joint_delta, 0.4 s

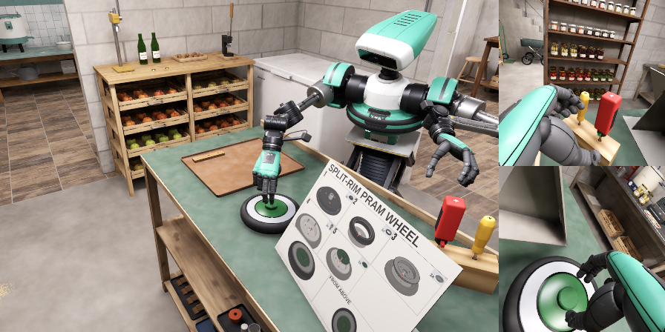R joints 84 18 -47 57 50 -71 7, 742 -126 906, 1 2 -100, 95 31 2, 52, tips 15 13 124, 24 80 125, 6 80 125, -10 41 66, -21 40 59. L joints 89 72 -66 130 23 -94 131, 575 312 1043, 77 -6 -63, -28 -92 -26, 68, tips 15 -5 125, 21 -88 126, 4 -88 125, -13 -89 122, -27 -87 110. Torso joints 172. Base. Camera 1551 348 1523, -72 -50 -48, -57 82 0

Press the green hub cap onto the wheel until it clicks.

R427618547762459529596499t500500500i500500500m500499500r500499500l500500500 L500501500500500501500499t500500500i500500500r500500500l499496499 B500500500
